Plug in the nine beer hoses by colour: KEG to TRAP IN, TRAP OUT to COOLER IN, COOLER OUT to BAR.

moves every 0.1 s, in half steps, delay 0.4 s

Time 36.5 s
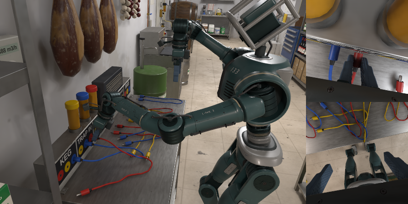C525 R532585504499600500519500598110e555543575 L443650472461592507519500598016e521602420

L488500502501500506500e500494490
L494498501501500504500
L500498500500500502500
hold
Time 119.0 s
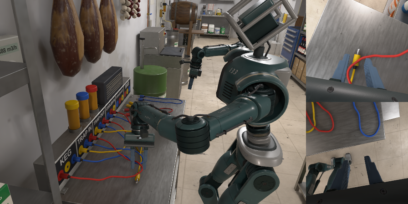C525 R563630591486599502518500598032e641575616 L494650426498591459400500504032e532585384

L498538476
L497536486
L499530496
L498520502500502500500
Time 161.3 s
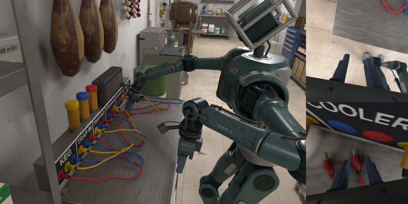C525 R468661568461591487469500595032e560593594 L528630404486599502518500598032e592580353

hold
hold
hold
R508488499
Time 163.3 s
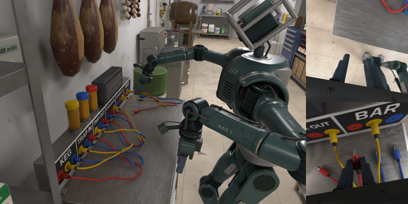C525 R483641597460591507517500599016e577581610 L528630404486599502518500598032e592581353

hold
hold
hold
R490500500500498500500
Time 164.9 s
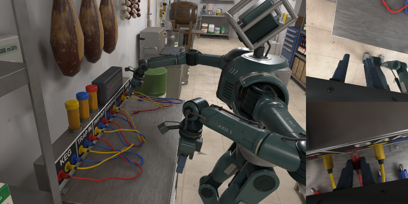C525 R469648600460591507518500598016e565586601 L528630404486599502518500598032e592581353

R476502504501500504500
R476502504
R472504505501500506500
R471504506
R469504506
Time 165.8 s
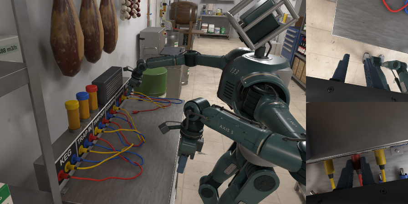C525 R467648601460591507518500598016e562587598 L529630404485599502518500598032e592581353

R490502502501498504500
R496500501500498502500
R500500498500498500500
R502500498
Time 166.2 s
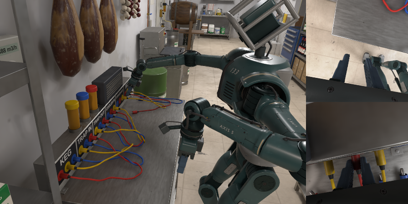C525 R467648601460591507518500598016e562587598 L529630404485599502518500598032e592581353

hold
hold
R502500498500500500516
hold
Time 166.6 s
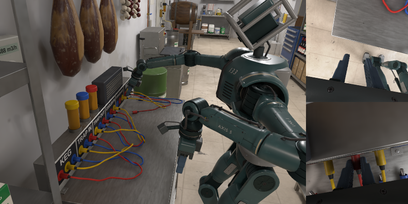C525 R467648601460591507518500598016e563587599 L528630404486599502518500598032e592581353

hold
R500500502
R500496502
R506480499
R514460497e515474515
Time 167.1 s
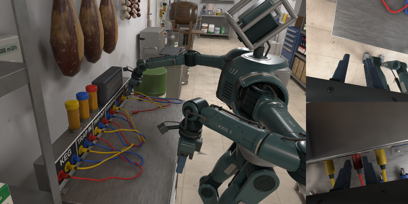C525 R467648600459591508518500598029e563587599 L528630404486599502518500598032e592581353

R534442496e534464530
R550436486500496498500e546464538
R551452460500484498500
R542476433500472498500
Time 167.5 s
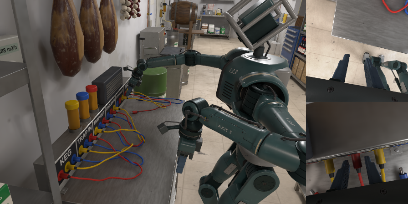C525 R467647600459591507518500598032e564586600 L528630404486599502518500598032e592581353

R528494420500466498500
R517506417500464498500
R509516417500462498500
R507522417500462498500
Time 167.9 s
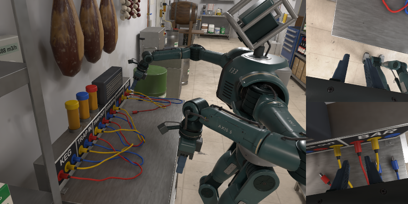C525 R476635596459591505513500599032e572579607 L528630404486599502518500598032e592581353

R506534422500466498500e477510484
R505546430500468498500e476514482
R503554453500478498500e485522486
R502550477498490500500e490520492
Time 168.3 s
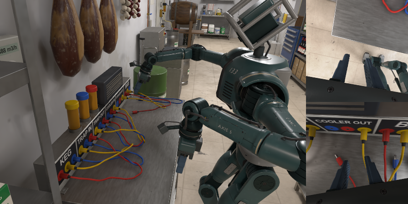C525 R481636576461592493482500598032e571581606 L528630404486599502518500598032e592581353

R500532492
hold
R500498500500500500500
hold
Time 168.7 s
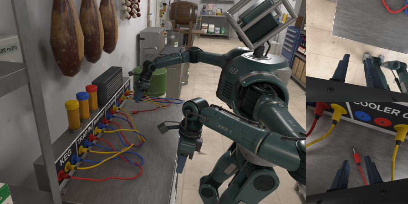C525 R481646563464592486463500593032e568584603 L528630404486599502518500598032e592581353

R500502502
R498514500500496502500
R496528501498494502500
R496538501498494502500
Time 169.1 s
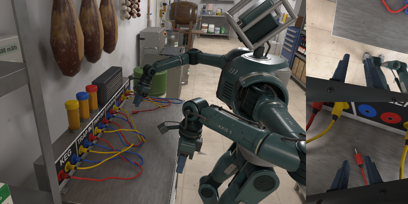C525 R481648563464592485463500593032e567585603 L528630404486599502518500598032e592581353

R496540499500494502500
R498538498500496500500
R500532500500496500500
R500524500
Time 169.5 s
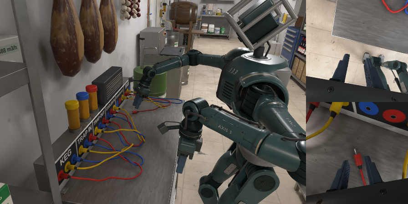C525 R481653563463591483460500591032e567588603 L528630404486599502518500598032e592581353

R500516500
R500508500
hold
hold
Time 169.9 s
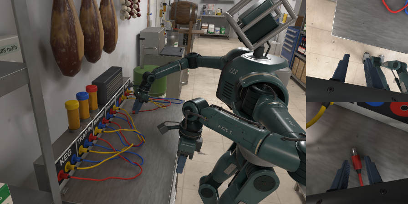C525 R481660563464592483457500590032e567591602 L528630404486599502518500598032e592581353

R500504500500500500468
hold
hold
hold
hold
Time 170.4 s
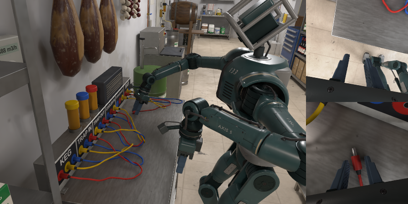C525 R480661563463591483457499590030e567591602 L528630404486599502518500598032e592581353

hold
hold
hold
R502488500498504498500
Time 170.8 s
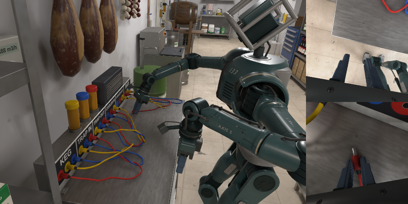C525 R480661563463591483457499590016e567591602 L528630404486599502518500598032e592581353

R502474502498506498500
R499464504500512500500
R501464506500520500500
R500468510500528500500
R500474512500532500500
R500480512502532500500e498480500
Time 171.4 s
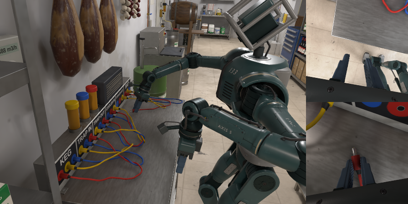C525 R481657563463591484462500592016e567590602 L528630404486599502518500598032e592581353

R500482512502534500500
R500484512500534498500
R497486515500534498500
R491488516500532500500
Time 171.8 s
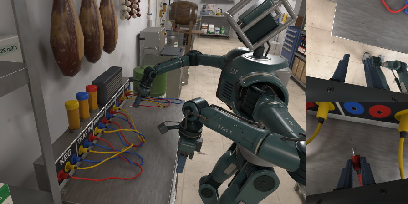C525 R481651565460591492480500598016e568587603 L528630404486599502518500598032e592581353

R481490518500530500500
R465496519500520500500
R453502519500510500500
R456506514
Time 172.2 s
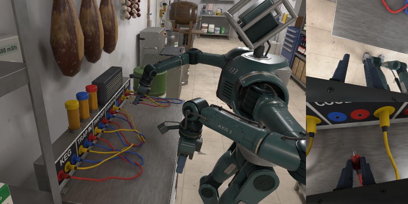C525 R480648569460592503509500600016e567584602 L528630404486599502518500598032e592581353

R469506508
R485504505
hold
hold
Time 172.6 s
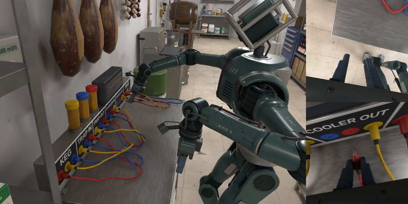C525 R472647572461592507519500598016e562585599 L528630404486599502518500598032e592581353

R500498500
hold
hold
R498500500
R498500498
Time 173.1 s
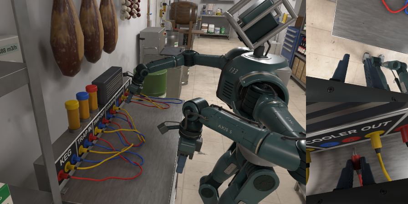C525 R469648573460592507518500598016e560586596 L528630404486599502518500598032e592581353

hold
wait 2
R490500502
R482500503
R482500501
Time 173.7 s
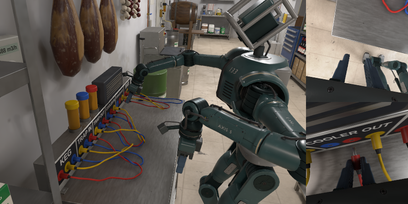C525 R469648573460592507518500598016e560586596 L528630404486599502518500598032e592581353

R486500501
R490500502
R490500502
R490500502
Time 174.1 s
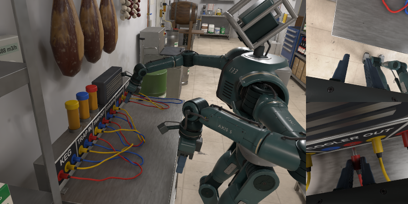C525 R467648573461592507518500598016e559586595 L528630404486599502518500598032e592581353

R490500502500500502500e495494495
hold
R494498501
hold
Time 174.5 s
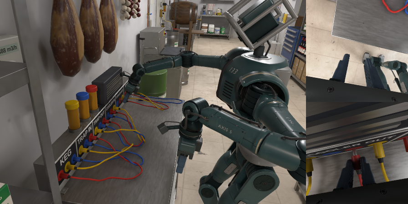C525 R464648574461592507518500598016e557586593 L528630404486599502518500598032e592581353

hold
R486500503
R480500504
R476502504501500504500
R476502504
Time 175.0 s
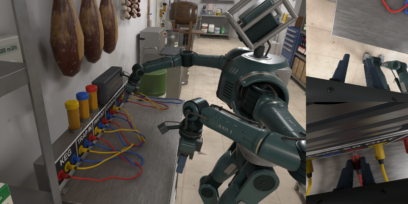C525 R464648574461592507518500598016e556586592 L528630404486599502518500598032e592581353

R472502505501500506500
R469502506
R467502506
R465504507
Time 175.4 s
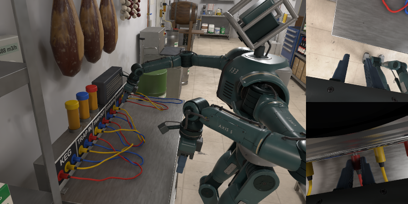C525 R463648574461592507518500598016e555586590 L529630404485599502518500598032e592581353

hold
R472502505
R482502503
R490500502501500504500
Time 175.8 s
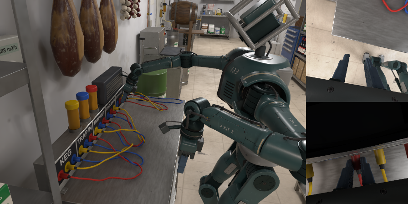C525 R461648574462592508519500598016e553587588 L529630404485599502518500598032e592581353

R496500501
R500500500
R502498498
R502498498498500500500
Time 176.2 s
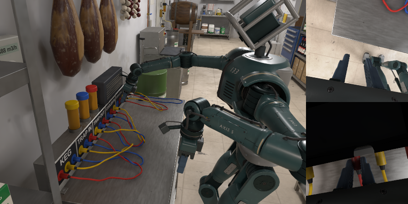C525 R461648574461592508518500598016e554587589 L529630404485599502518500598032e592581353

hold
hold
R502498500500500500516
hold
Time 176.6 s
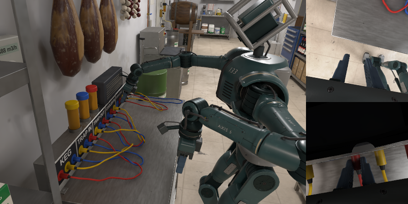C525 R461648574460591508519500598016e555586590 L528630404486599502518500598032e592581353

hold
R500502500
R500498500
R506482499
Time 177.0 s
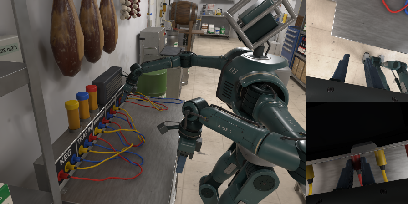C525 R461648574460591507519500598021e555586590 L528630404486599502518500598032e592581353

R512464498
R526448495
R540442499e527462536
R554450518e541464547
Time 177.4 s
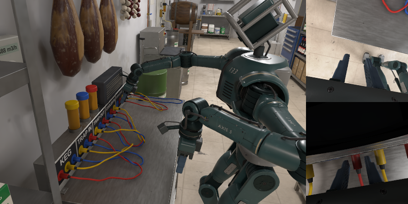C525 R462647574460592507519500598032e555586591 L528630404486599502518500598032e592581353

R561466542500498498500e557484554
R555484567e561496552
R544500583500498500500e555504545
R535508589500498500500e554504539
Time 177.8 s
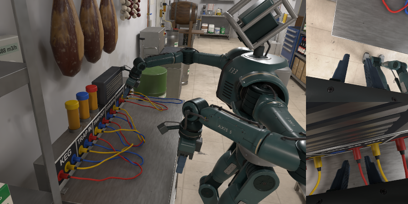C525 R467638574460591507519500598032e559581595 L528630404486599502518500598032e592581353

R531512588500496500500e551506531
R528518586e541504525
R525524577500498500500e534510518
R519528557e523512512
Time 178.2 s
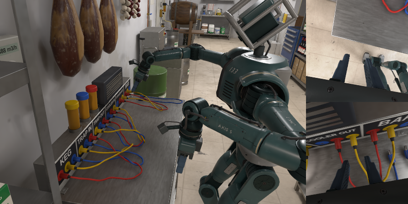C525 R479633587460591507518500598032e571579606 L528630404486599502518500598032e592580353

R511530537
R505522517
hold
hold
